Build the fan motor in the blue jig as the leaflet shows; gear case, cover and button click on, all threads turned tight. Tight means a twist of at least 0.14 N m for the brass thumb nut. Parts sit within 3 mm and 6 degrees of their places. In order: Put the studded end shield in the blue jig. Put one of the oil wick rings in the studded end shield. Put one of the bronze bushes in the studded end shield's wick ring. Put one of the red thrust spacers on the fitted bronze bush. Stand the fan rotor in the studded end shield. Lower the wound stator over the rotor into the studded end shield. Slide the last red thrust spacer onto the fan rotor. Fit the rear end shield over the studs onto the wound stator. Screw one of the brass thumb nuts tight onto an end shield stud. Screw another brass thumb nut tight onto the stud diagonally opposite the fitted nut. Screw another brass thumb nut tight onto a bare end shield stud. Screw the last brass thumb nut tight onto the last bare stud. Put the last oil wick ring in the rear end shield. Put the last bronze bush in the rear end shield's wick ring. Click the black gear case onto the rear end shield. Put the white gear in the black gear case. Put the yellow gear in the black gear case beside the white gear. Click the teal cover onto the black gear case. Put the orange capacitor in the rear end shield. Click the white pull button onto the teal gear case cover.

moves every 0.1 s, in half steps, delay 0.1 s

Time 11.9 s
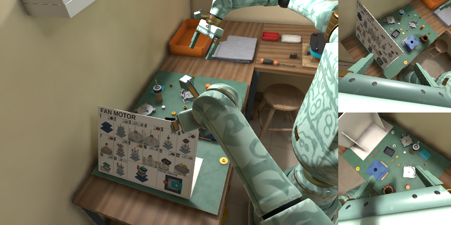C546 R518646478454584472447499585110e614606510 L505625361481580556595500531110e548597266

Re496522501 Le493520503
R500500498e496520501 Le493520503
Re496522501 Le493522503
Re496520501 Le495516503
Re496516501 Le495514503
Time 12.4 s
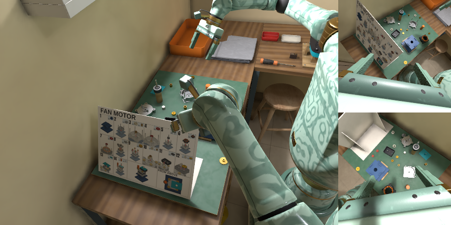C546 R518646478454584472447499585110e613612510 L505625361481580556595500531110e546602267

Re496516501 L502502500e495514503
R500500500498500500500e496514501 Le495512503
Re498514502
hold
L500500500
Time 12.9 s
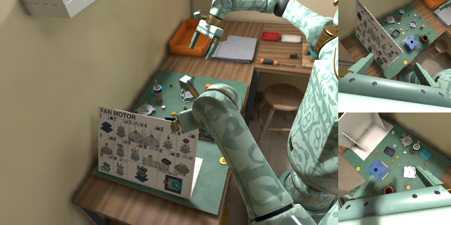C546 R518646478454584471447500585110e612616511 L505626361481581556595500531110e545606268

Re498508500 Le498506502
hold
Re498506500 Le500506502
hold
hold
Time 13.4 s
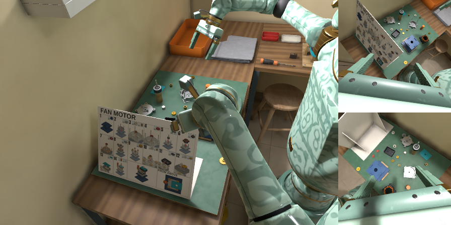C546 R518646478454584471447500585110e612617511 L505626361481581556595500531110e545607268

hold
hold
hold
B500499501
B500493509
B500483522
